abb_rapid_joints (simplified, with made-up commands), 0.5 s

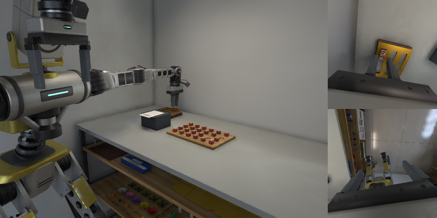R joints 151 36 -108 104 -39 99 -116, 313 -135 336, 0 0 -100, 0 -100 0, 110. L joints 109 90 -104 24 -94 92 -81, 168 789 68, 0 -1 -100, -27 -96 1, 25. Torso joints 293. Base. Camera 724 -477 396, -43 87 -25, 89 45 0
T_ROB_R: MoveAbsJ [150.9,36.3,-108.1,103.9,-39.1,99.1,-116.1], v10, fine, tool0;
T_ROB_R: g_MoveTo 110.0;
T_ROB_L: MoveAbsJ [108.8,89.9,-104.0,24.0,-94.5,92.4,-81.4], v10, fine, tool0;
T_ROB_L: g_MoveTo 24.7;
Set_torso [293.0];
Set_base [0.0,0.0,0.0];

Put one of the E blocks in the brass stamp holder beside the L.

T_ROB_L: MoveAbsJ [109.0,95.5,-101.0,53.6,-96.3,95.7,-32.9], v300, fine, tool0;
